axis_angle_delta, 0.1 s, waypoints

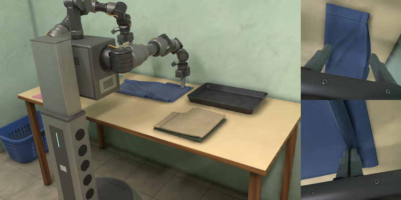R 693 -212 25, -1 0 -100, 100 -1 -1, 2. L 556 128 252, 1 0 -100, 100 0 1, 80. Base. Camera -1029 -1250 797, 73 56 -39, 58 -81 -6

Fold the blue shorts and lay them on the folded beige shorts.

right position: 0.0 0.0 -0.1; rotation: 0.07 0.16 0.98 0.2; gripper: 0.4
left position: 0.0 0.0 -0.1
base: 2.7 0.0 0.0
